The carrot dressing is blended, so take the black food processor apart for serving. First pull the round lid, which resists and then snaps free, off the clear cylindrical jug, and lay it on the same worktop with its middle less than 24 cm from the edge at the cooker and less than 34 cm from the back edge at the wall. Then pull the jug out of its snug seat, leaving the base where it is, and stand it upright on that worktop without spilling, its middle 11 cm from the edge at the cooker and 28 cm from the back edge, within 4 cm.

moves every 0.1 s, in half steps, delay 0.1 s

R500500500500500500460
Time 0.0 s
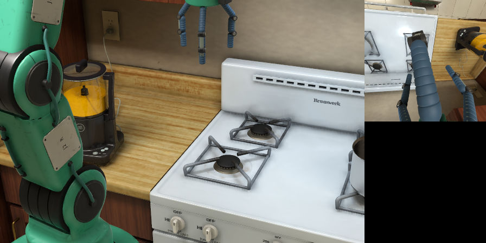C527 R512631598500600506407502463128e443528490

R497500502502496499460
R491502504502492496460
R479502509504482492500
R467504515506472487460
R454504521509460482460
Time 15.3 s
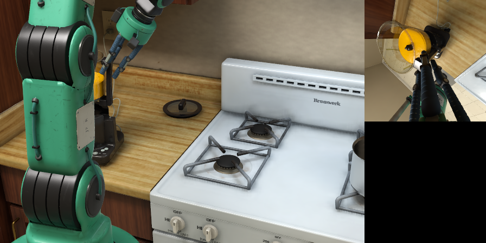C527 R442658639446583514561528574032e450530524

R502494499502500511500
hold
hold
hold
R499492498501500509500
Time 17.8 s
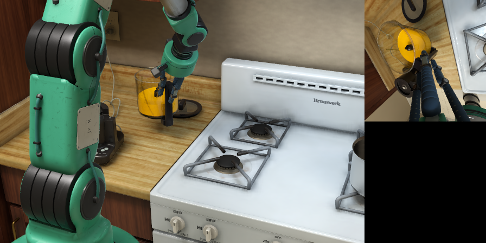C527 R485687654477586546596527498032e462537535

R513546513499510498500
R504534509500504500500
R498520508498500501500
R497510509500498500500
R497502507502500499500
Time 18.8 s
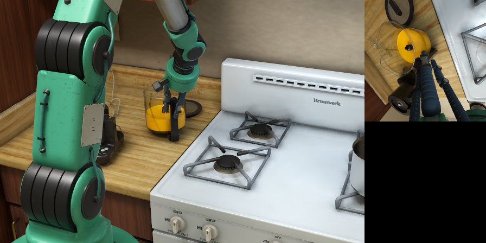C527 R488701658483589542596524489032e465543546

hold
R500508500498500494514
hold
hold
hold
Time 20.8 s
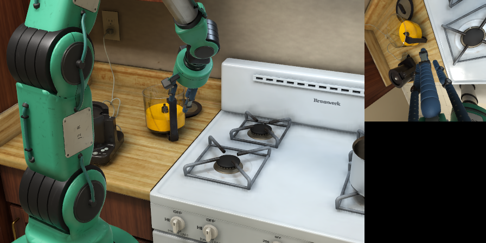C527 R495680629480582554596527496046e459530513

hold
hold
hold
hold
hold
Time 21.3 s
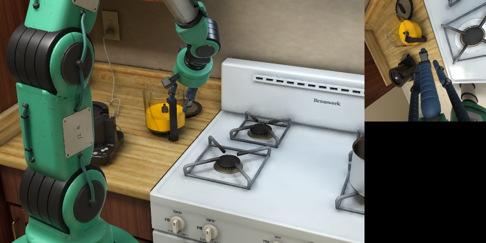C527 R495679629480582554596527496046e459530513

hold
hold
hold
hold
hold
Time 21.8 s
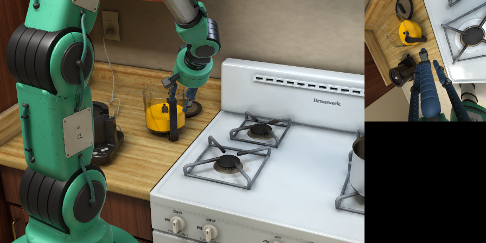C527 R495679629480582554596527496046e459530513

done
